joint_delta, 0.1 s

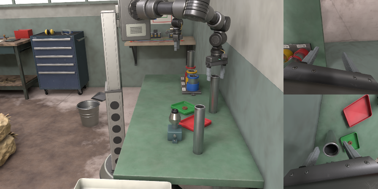R joints 97 60 -117 108 -69 -3 30, 447 -433 207, 0 0 -100, -96 -29 0, 77. L joints 100 56 -122 117 -66 -6 120, 426 389 210, 0 0 -100, 47 88 0, 75. Torso joints 934. Base. Camera -79 -1738 646, 8 93 -36, 99 -11 -4

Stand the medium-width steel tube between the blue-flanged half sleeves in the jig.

R491498499495508495496500 B500500500
